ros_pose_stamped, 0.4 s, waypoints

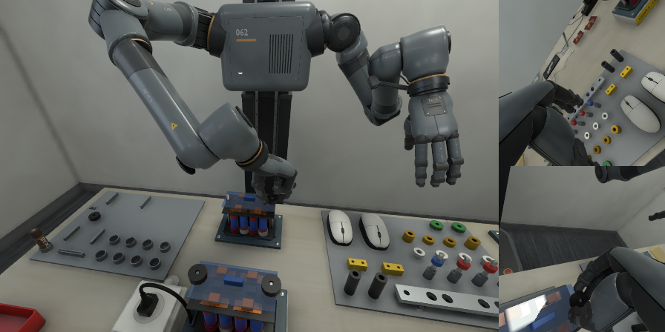R 474 39 856, 0 0 -100, -55 83 0, 19, tips 16 28 123, 25 64 124, 6 64 124, -13 40 58. L 438 346 945, -13 26 -96, -98 11 16, 96, tips 17 13 122, 29 -106 123, 6 -107 125, -18 -107 121. Base. Camera 885 39 1190, -85 -10 -52, -11 99 -2
right_pose: {position: {x: 0.4735, y: 0.0394, z: 0.8563}, orientation: {x: 0.289, y: -0.957, z: 0.002, w: 0.001}}
right_gripper: {position: 0.0194}
right_thumb: {thumb_x: 0.0164, thumb_y: 0.0280, thumb_z: 0.1231}
right_index: {index_x: 0.0251, index_y: 0.0640, index_z: 0.1241}
right_middle: {middle_x: 0.0056, middle_y: 0.0638, middle_z: 0.1242}
right_ring: {ring_x: -0.0133, ring_y: 0.0404, ring_z: 0.0582}
left_pose: {position: {x: 0.4379, y: 0.3458, z: 0.9454}, orientation: {x: -0.653, y: 0.742, z: 0.143, w: 0.041}}
left_gripper: {position: 0.0960}
left_thumb: {thumb_x: 0.0169, thumb_y: 0.0127, thumb_z: 0.1220}
left_index: {index_x: 0.0291, index_y: -0.1060, index_z: 0.1235}
left_middle: {middle_x: 0.0056, middle_y: -0.1069, middle_z: 0.1246}
left_ring: {ring_x: -0.0180, ring_y: -0.1070, ring_z: 0.1210}
base: {forward: 0.0000, left: 0.0000, turn_left: 0.000}

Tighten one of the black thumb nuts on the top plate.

right_pose: {position: {x: 0.4728, y: 0.0420, z: 0.8562}, orientation: {x: -0.170, y: -0.985, z: 0.001, w: 0.000}}
right_gripper: {position: 0.0044}
right_thumb: {thumb_x: 0.0183, thumb_y: 0.0428, thumb_z: 0.1192}
right_index: {index_x: 0.0246, index_y: 0.0579, index_z: 0.1228}
right_middle: {middle_x: 0.0056, middle_y: 0.0562, middle_z: 0.1212}
right_ring: {ring_x: -0.0133, ring_y: 0.0423, ring_z: 0.0563}
left_pose: {position: {x: 0.4378, y: 0.3460, z: 0.9456}, orientation: {x: -0.653, y: 0.742, z: 0.143, w: 0.041}}
